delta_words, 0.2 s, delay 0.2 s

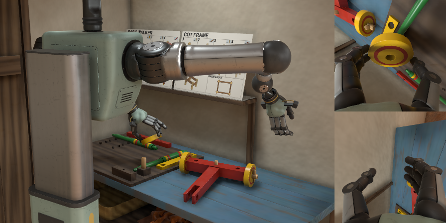R 476 428 1607, 55 76 35, -44 62 -65, 65, tips 0 -42 145, 23 41 147, 0 41 147, -23 41 147. L -81 569 1928, 53 84 11, -82 48 32, 92, tips 0 56 145, 23 -51 147, 0 -53 147, -23 -78 145. Base. Camera 731, 0 23 97, 100 0 0

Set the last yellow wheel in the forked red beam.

R right 0 open 1t500500500i500501500r500500500 L right 42 up 4 near 95 tipnear 13 ccw 8 tipright 9 close 15t500472498i500522498m500522499r500500500 B500500500
